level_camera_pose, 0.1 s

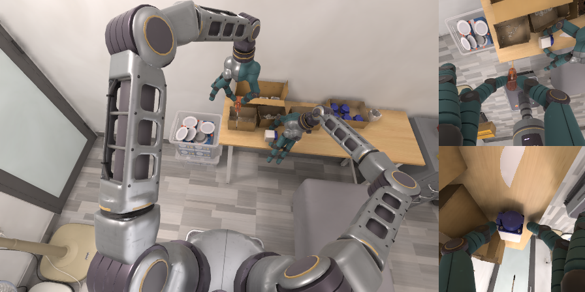R 316 1126 738, -48 85 22, -9 20 -98, 75, tips 0 -53 232, 37 159 211, 0 51 235, -37 165 206. L 92 802 740, 0 100 0, 94 0 -35, 19, tips 0 25 231, 37 -143 224, 0 -22 234, -37 -124 232. Camera 1166, 0 86 51, 100 0 0
R579782434452585522491520402075t500500500i500500500m500500500r500500500 L523701435500600500594500465019t500500500i500500500m500500500r500500500

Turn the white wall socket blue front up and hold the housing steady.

R579782434453585522491520402075i500507493 L523701435500600500594500465004t500483493i500499500m500526488
